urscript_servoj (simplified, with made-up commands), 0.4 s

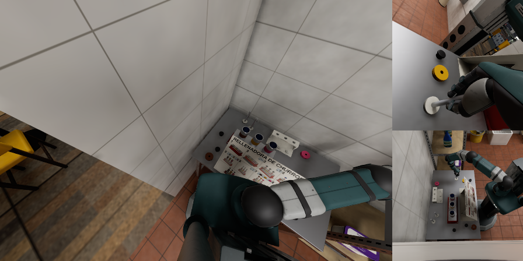R joints 66 77 55 86 170, 260 -475 104, 9 5 -99, -52 85 0, 6, tips 15 32 125, 24 52 126, 6 54 126. Torso joints 755. Base. Camera 5 189 931, 49 12 -86, 24 -97 0
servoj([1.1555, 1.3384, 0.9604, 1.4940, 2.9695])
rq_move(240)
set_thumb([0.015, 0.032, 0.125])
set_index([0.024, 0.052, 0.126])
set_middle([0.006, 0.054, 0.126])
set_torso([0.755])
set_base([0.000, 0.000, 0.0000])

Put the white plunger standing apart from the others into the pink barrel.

servoj([1.1562, 1.3253, 0.9711, 1.4963, 2.9691])
rq_move(255)
set_thumb([0.016, 0.039, 0.123])
set_index([0.023, 0.049, 0.125])
set_middle([0.006, 0.053, 0.125])
set_base([0.000, 0.000, 0.0001])
